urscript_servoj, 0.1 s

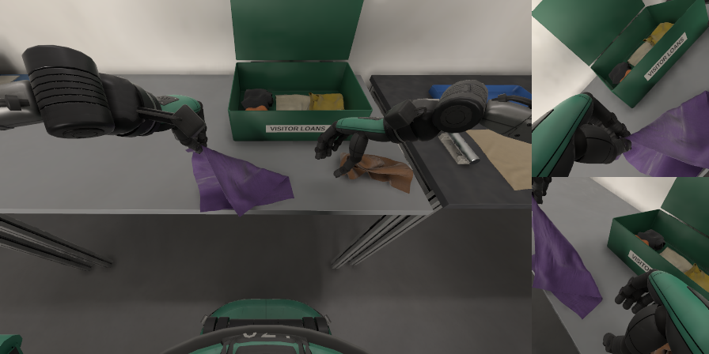R joints 84 76 -83 126 88 -46 26, 430 -141 132, -17 31 -94, 87 49 0, 43, tips 15 17 124, 21 75 125, 4 75 125, -13 75 122, -27 77 109. L joints 102 69 -91 141 55 -69 64, 430 134 186, 12 -2 -99, -96 26 -12, 0, tips 16 -41 125, 21 -52 126, 4 -49 126, -13 -47 122, -28 -49 110. Torso joints 232. Base. Head 0 46. Camera 138 0 474, 59 0 -81, 0 -100 0
servoj([1.4724, 1.3228, -1.4468, 2.2005, 1.5297, -0.7947, 0.4592]) # right
rq_move(140) # right
set_thumb([0.015, 0.017, 0.124]) # right
set_index([0.021, 0.075, 0.125]) # right
set_middle([0.004, 0.075, 0.125]) # right
set_ring([-0.013, 0.075, 0.122]) # right
set_little([-0.027, 0.077, 0.109]) # right
servoj([1.7874, 1.2032, -1.5820, 2.4617, 0.9568, -1.2051, 1.1126]) # left
rq_move(255) # left
set_thumb([0.016, -0.041, 0.125]) # left
set_index([0.021, -0.052, 0.126]) # left
set_middle([0.004, -0.049, 0.126]) # left
set_ring([-0.013, -0.047, 0.122]) # left
set_little([-0.028, -0.049, 0.110]) # left
set_torso([0.232])
set_base([0.000, 0.000, 0.0000])
set_head([0.0007, 0.7980])

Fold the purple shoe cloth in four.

servoj([1.4738, 1.3206, -1.4467, 2.2005, 1.5290, -0.7980, 0.4606]) # right
rq_move(151) # right
set_thumb([0.015, 0.019, 0.124]) # right
set_index([0.021, 0.074, 0.125]) # right
set_little([-0.028, 0.076, 0.109]) # right
servoj([1.8729, 1.1467, -1.5004, 2.4073, 1.1730, -1.2949, 1.0530]) # left
set_thumb([0.016, -0.058, 0.119]) # left
set_index([0.020, -0.042, 0.122]) # left
set_middle([0.005, -0.044, 0.123]) # left
set_base([0.000, 0.000, -0.0001])
set_head([0.0007, 0.7961])
